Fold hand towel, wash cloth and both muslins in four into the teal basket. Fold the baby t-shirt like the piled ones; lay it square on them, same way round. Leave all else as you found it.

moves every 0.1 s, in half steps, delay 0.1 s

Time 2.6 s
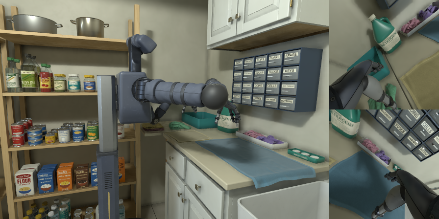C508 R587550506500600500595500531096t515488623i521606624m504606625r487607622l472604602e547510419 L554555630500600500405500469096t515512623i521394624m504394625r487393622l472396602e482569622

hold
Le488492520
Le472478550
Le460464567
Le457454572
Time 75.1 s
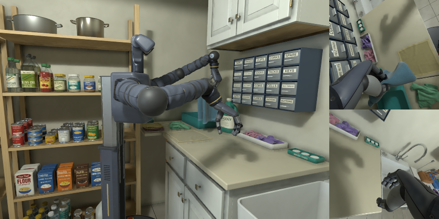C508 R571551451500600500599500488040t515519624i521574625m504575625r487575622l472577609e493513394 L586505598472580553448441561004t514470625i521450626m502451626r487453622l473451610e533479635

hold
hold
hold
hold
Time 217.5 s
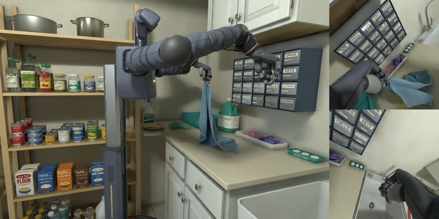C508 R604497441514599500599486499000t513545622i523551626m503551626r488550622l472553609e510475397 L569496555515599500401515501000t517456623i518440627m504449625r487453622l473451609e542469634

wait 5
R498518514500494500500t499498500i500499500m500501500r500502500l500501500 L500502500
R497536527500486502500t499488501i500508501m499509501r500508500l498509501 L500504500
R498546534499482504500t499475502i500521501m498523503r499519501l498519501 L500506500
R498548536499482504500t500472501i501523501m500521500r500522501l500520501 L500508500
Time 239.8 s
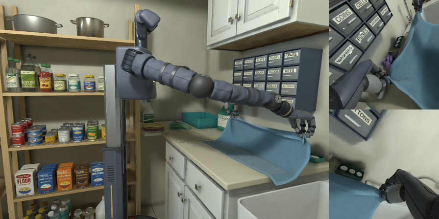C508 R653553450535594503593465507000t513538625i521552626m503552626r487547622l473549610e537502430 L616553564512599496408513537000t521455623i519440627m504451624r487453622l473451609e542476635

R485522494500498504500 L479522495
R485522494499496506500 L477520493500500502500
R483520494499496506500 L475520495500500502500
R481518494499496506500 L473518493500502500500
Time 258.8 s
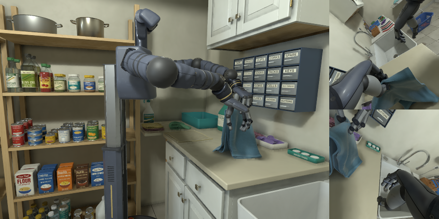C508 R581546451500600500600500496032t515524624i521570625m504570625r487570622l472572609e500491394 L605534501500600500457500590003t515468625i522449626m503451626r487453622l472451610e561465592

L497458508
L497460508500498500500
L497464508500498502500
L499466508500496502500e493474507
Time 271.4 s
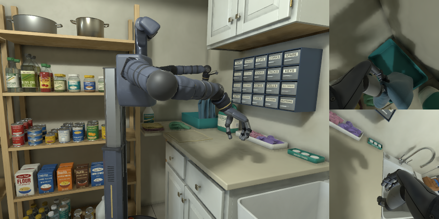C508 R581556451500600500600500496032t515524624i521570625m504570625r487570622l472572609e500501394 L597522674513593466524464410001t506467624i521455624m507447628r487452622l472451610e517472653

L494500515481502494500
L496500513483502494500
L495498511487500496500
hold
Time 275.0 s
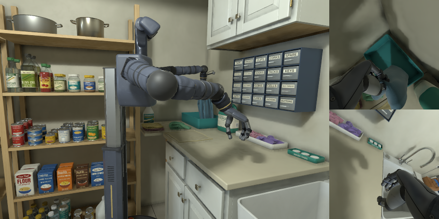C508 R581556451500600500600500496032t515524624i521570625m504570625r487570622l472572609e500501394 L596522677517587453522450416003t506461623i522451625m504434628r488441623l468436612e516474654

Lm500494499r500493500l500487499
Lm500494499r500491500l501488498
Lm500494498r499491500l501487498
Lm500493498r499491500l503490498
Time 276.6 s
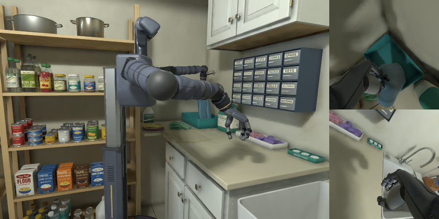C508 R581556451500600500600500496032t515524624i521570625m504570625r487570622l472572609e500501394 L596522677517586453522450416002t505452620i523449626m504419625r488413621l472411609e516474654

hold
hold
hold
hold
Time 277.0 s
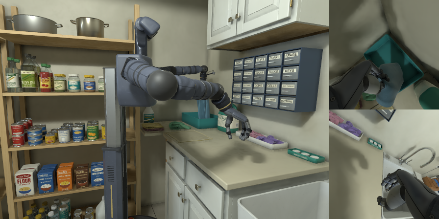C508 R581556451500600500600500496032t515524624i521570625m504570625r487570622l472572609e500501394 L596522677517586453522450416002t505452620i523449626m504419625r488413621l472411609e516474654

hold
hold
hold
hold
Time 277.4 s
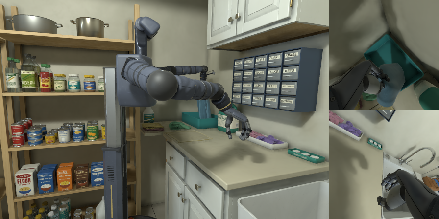C508 R581556451500600500600500496032t515524624i521570625m504570625r487570622l472572609e500501394 L596522677517586453522450416002t505452620i523449626m504419625r488413621l472411609e516474654

hold
hold
hold
Lm500502500
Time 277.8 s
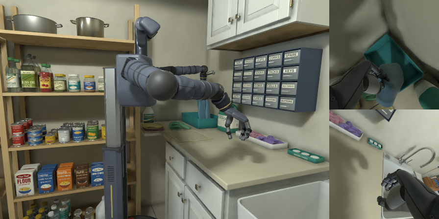C508 R581556451500600500600500496032t515524624i521570625m504570625r487570622l472572609e500501394 L596522677517586453522450416002t505452620i523449626m504419625r488413621l472411609e516474654

Lm499507501
Lm499511498
Lm500513496
Lm500513496
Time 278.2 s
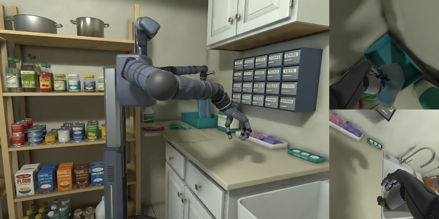C508 R581556451500600500600500496032t515524624i521570625m504570625r487570622l472572609e500501394 L596522677517586453522450416000t505452620i523450626m503426625r488413621l472411609e516474654

Lm501512496
Lm501511496
Lm501511496
hold
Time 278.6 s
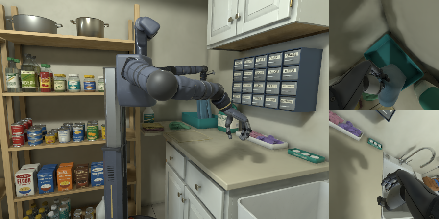C508 R581556451500600500600500496032t515524624i521570625m504570625r487570622l472572609e500501394 L596522677517586453522450416000t505452620i523450626m504430624r488413621l472411609e516474654

Lm500511496
hold
hold
Lm501511496
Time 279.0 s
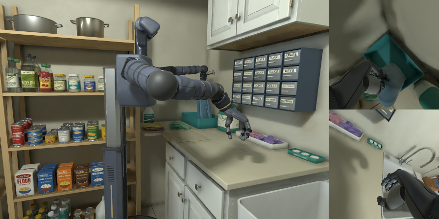C508 R581556451500600500600500496032t515524624i521570625m504570625r487570622l472572609e500501394 L596522677517586453522450416000t505452620i523450626m503430624r488413621l472411609e516474654

hold
hold
hold
hold
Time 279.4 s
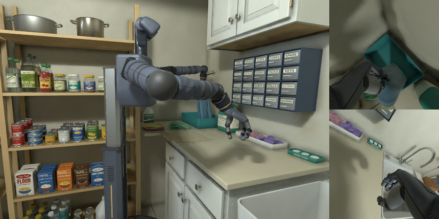C508 R581556451500600500600500496032t515524624i521570625m504570625r487570622l472572609e500501394 L596522677517586453522450416000t505452620i523450626m503430624r488413621l472411609e516474654

hold
hold
hold
hold
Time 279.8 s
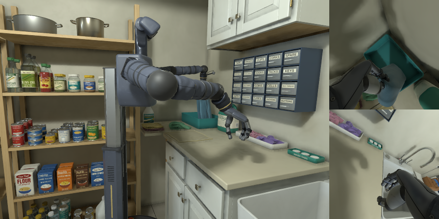C508 R581556451500600500600500496032t515524624i521570625m504570625r487570622l472572609e500501394 L596522677517586453522450416000t505452620i523450626m503430624r488413621l472411609e516474654

hold
hold
hold
hold
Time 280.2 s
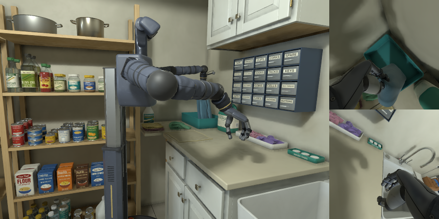C508 R581556451500600500600500496032t515524624i521570625m504570625r487570622l472572609e500501394 L596522677517586453522450416000t505452620i523450626m503430624r488413621l472411609e516474654

hold
hold
hold
hold
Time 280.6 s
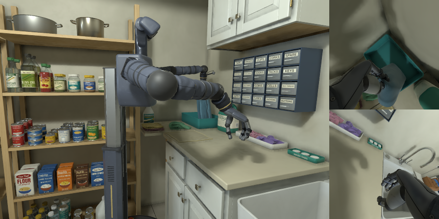C508 R581556451500600500600500496032t515524624i521570625m504570625r487570622l472572609e500501394 L596522677517586453522450416000t505452620i523450626m503430624r488413621l472411609e516474654

hold
hold
hold
hold
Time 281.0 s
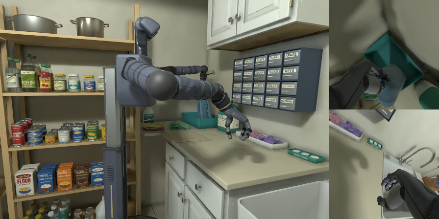C508 R581556451500600500600500496032t515524624i521570625m504570625r487570622l472572609e500501394 L596522677517586453522450416000t505452620i523450626m503430624r488413621l472411609e516474654

hold
hold
hold
hold
hold
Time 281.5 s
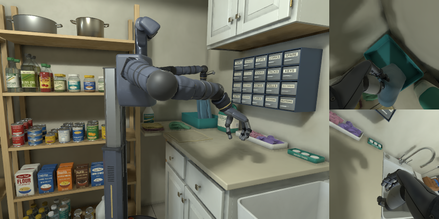C508 R581556451500600500600500496032t515524624i521570625m504570625r487570622l472572609e500501394 L596522677517586453522450416000t505452620i523450626m503430624r488413621l472411609e516474654

hold
hold
hold
hold
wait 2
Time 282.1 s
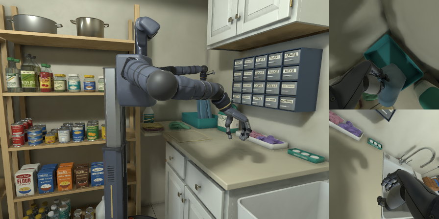C508 R581556451500600500600500496032t515524624i521570625m504570625r487570622l472572609e500501394 L596522677517586453522450416000t505452620i523450626m503430624r488413621l472411609e516474654

hold
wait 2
L500486498508502499500
L500472496514506500500
L499464492518506500500
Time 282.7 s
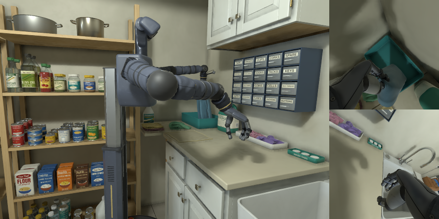C508 R581556451500600500600500496032t515524624i521570625m504570625r487570622l472572609e500501394 L596520677517588456521453414000t505452620i523450626m503430624r488413621l472411609e516473654

L499462488518506498500
L498464486520506498500
L498466486520506500500
L498470482520508500500
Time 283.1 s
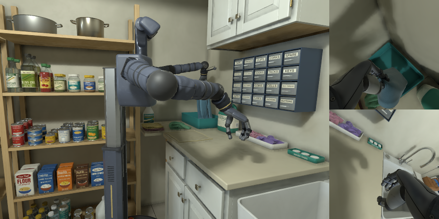C508 R581556451500600500600500496032t515524624i521570625m504570625r487570622l472572609e500501394 L596513675516593468517466408000t505452620i523450626m503430624r488413621l472411609e513472655

L498476480522508497500
L497484478522508497500e486492504
L497492476518510500500
L496494468514512498500
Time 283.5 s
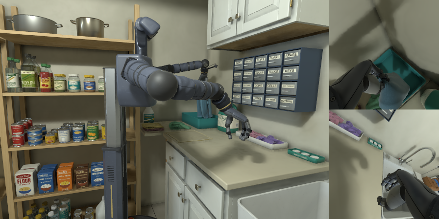C508 R581556451500600500600500496032t515524624i521570625m504570625r487570622l472572609e500501394 L596509671516597482511481403000t505452620i523449626m503430624r488413621l472411609e511471656

L495500462512514499500
L492500455512514499500
L491500447510514499500m501511496
L488500437510516499500
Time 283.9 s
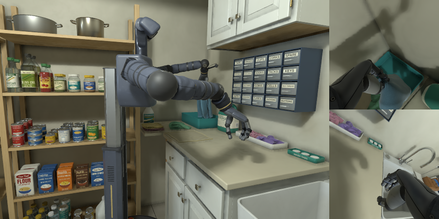C508 R581556451500600500600500496032t515524624i521570625m504570625r487570622l472572609e500501394 L594508663515598490501490401000t505452620i523449626m503430624r488413621l472411609e509471657

L487502431512516501500
L489502427512516501500m501512496
L488500423512516499500
L488500423512516499500e511484493
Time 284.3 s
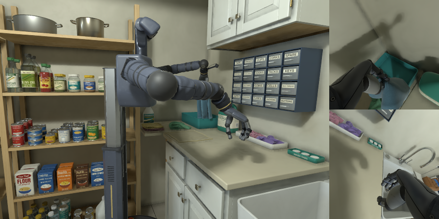C508 R581556451500600500600500496032t515524624i521570625m504570625r487570622l472572609e500501394 L592509648515599497489499401000t506452620i523449626m503431624r488413621l472411609e508472657

L488502423510516499500
L488502423510516499500m501512495
L489504427510514501500
L491502431506512501500
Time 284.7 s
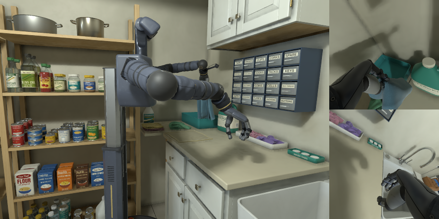C508 R581556451500600500600500496032t515524624i521570625m504570625r487570622l472572609e500501394 L590509632516599504478508403000t506452620i523449626m503431624r488413621l472411609e512469655

L493502430502512502500
L493504430500510504500e532478478
L494504432500510504500e533474474
L496504432500510502500e533474472
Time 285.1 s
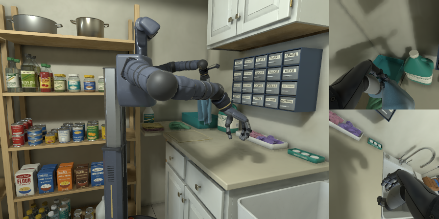C508 R581556451500600500600500496032t515524624i521570625m504570625r487570622l472572609e500501394 L588510617515599505470509405000t506452620i523449626m503431624r488413621l472411609e519465651

L497506430498510502500
L497506430499510504500
L496506432500510504500
L496504432500510502500
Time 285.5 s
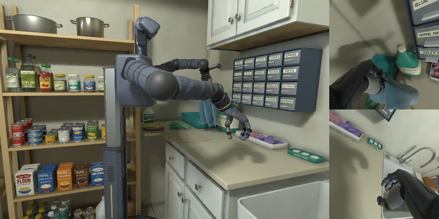C508 R581556451500600500600500496032t515524624i521570625m504570625r487570622l472572609e500501394 L587512602513599504463508407000t506452620i523449626m503431624r488413621l472411609e526460644

L496506432500512502500e535480459
L496506432500512502500e535480457
L494506434500510502500e531472454
L492508435500510502500e526466448
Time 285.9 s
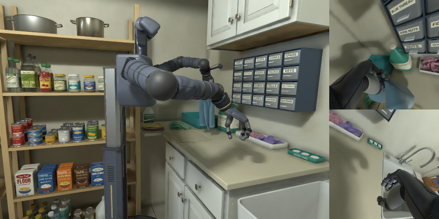C508 R581556451500600500600500496032t515524624i521570625m504570625r487570622l472572609e500501394 L586513587512599504456509410000t506452620i523449626m503431624r488413621l472411609e535456635

L492506436500510502500e526474450
L490506439500510504500e527486454
L489506441500510504500e527492454
L487506441499508504500e523492459
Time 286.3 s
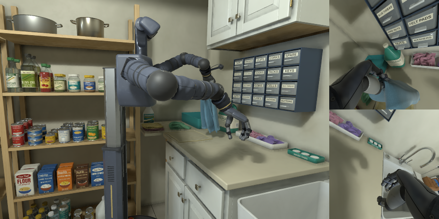C508 R581556451500600500600500496032t515524624i521570625m504570625r487570622l472572609e500501394 L584515573510599504450508414000t506453620i523449626m503432624r488413621l472411609e541451624

L485506441496506502500e518482453
L483508444497506504500e512472450
L481506446497506506500e512480452
L479506448497504506500e515494456
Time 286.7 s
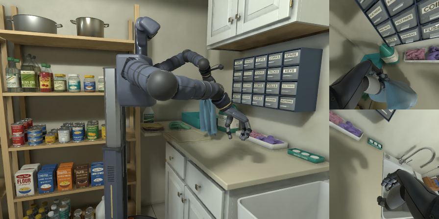C508 R581556451500600500600500496032t515524624i521570625m504570625r487570622l472572609e500501394 L581517561507600502446505416000t506453620i523449626m503432624r488413621l472411609e545447614

L479508448497504504500e515498460
L480508452497504504500
L478506452497504506500
L476506453497504506500
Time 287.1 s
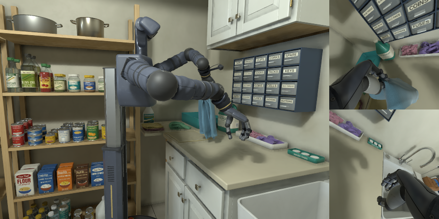C508 R581556451500600500600500496032t515524624i521570625m504570625r487570622l472572609e500501394 L577518550504600499444501417000t506453620i523449626m503432624r488413621l472411609e548446605

L474506455497504504500
L474506457497504504500
L477508459497504506500
L477508461497504506500
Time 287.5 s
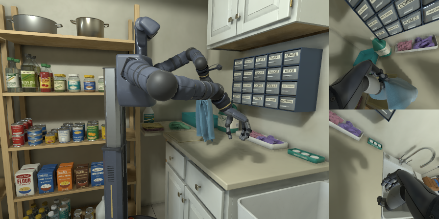C508 R581556451500600500600500496032t515524624i521570625m504570625r487570622l472572609e500501394 L571520540500600497442497419000t506453620i523449626m503432624r488413621l472411609e551447597

L477506463497504504500
L477506465497504504500
L478506468
L486502482498502502500
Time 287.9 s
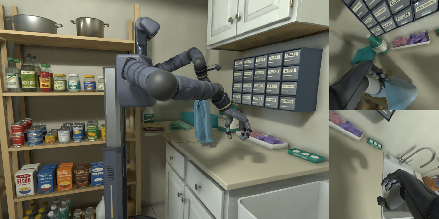C508 R581556451500600500600500496032t515524624i521570625m504570625r487570622l472572609e500501394 L566522531496600495440493420000t506453620i523449626m503432624r488413621l472411609e552448590

hold
hold
L500500502
hold
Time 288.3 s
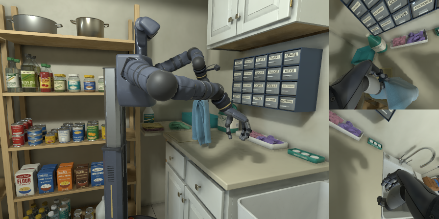C508 R581556451500600500600500496032t515524624i521570625m504570625r487570622l472572609e500501394 L565522530495600494440493421000t506453620i523449626m503432624r488413621l472411609e553448588

hold
hold
hold
hold
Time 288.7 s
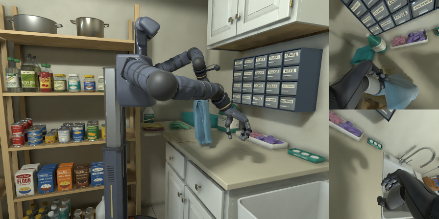C508 R581556451500600500600500496032t515524624i521570625m504570625r487570622l472572609e500501394 L565522530495600494440493421000t506453620i523449626m503432624r488413621l472411609e553448588

hold
hold
hold
hold
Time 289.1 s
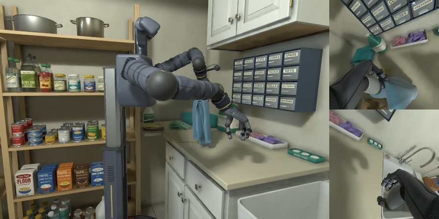C508 R581556451500600500600500496032t515524624i521570625m504570625r487570622l472572609e500501394 L565522530495600494440493421000t506453620i523449626m503432624r488413621l472411609e553448588

hold
hold
hold
hold
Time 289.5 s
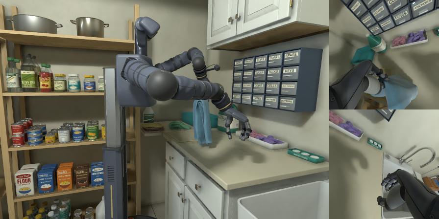C508 R581556451500600500600500496032t515524624i521570625m504570625r487570622l472572609e500501394 L565522530495600494440493421000t506453620i523449626m503432624r488413621l472411609e553448588

hold
hold
hold
hold
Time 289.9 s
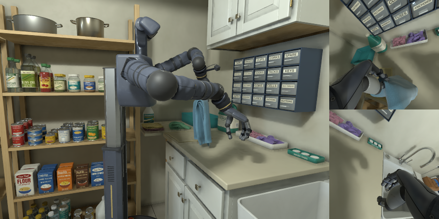C508 R581556451500600500600500496032t515524624i521570625m504570625r487570622l472572609e500501394 L565522530495600494440493421000t506453620i523449626m503432624r488413621l472411609e553448588

hold
hold
hold
hold
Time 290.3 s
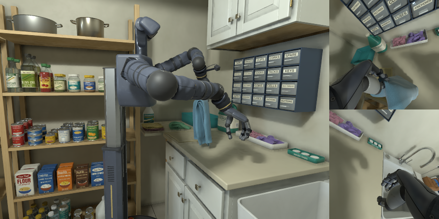C508 R581556451500600500600500496032t515524624i521570625m504570625r487570622l472572609e500501394 L565522530495600494440493421000t506453620i523449626m503432624r488413621l472411609e553448588

hold
hold
hold
hold
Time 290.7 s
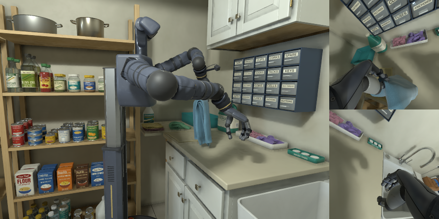C508 R581556451500600500600500496032t515524624i521570625m504570625r487570622l472572609e500501394 L565522530495600494440493421000t506453620i523449626m503432624r488413621l472411609e553448588

L504510501e500500498
L506520503e504508500
L508526503498500500500e506512501
L511528505
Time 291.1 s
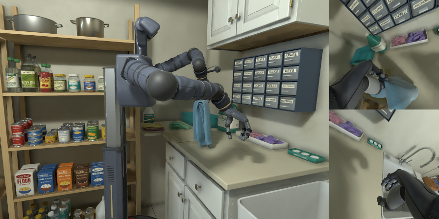C508 R581556451500600500600500496032t515524624i521570625m504570625r487570622l472572609e500501394 L566525530495600494440492421000t506453620i523449626m503432624r488413621l472411609e553449588

L513530504498500502500
L513530504
L513530506498500500500
L515530506
